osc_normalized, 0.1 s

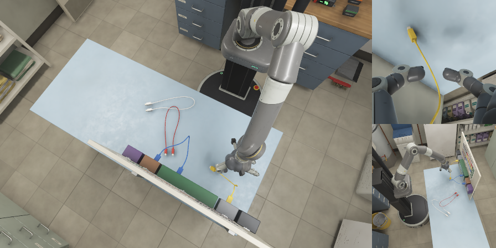R 663 200 106, 27 -4 -96, -52 84 -18, 29, tips 0 -27 158, 30 124 157, 0 25 160, -30 124 157. Base. Camera 822 112 1162, -25 -19 -95, -46 88 -6

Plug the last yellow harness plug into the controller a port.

[0.001, -0.050, -0.040, -0.065, 0.053, 0.082, 0.62, 0.000, 0.000, 0.000, 0.000, 0.000, 0.000, 0.000, 0.000, 0.000, 0.000, 0.000, 0.000, 0.000, 0.000, 0.000]
